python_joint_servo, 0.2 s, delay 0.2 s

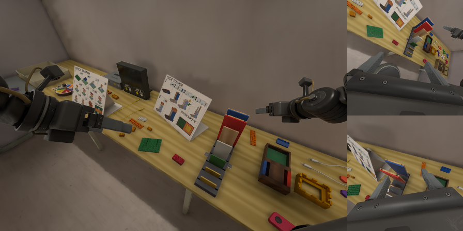R joints 92 82 -72 137 -83 -25 -28, 475 -475 340, 70 -13 -70, -18 -98 0, 84. L joints 163 29 -147 144 -5 3 -9, 382 99 449, 30 -60 -74, -51 -76 41, 110. Torso joints 776. Base. Camera 132 -15 698, 73 -13 -67, -18 -98 0
right.servo_j([1.606, 1.432, -1.249, 2.392, -1.457, -0.445, -0.493])
right.gripper.move(0.084)
left.servo_j([2.849, 0.513, -2.563, 2.510, -0.092, 0.058, -0.164])
left.gripper.move(0.110)
torso.move(0.776)
base.move(0.000, 0.000, 0.000)

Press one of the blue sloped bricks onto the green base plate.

right.servo_j([1.580, 1.476, -1.234, 2.215, -1.450, -0.430, -0.596])
left.servo_j([2.845, 0.512, -2.564, 2.506, -0.091, 0.059, -0.166])
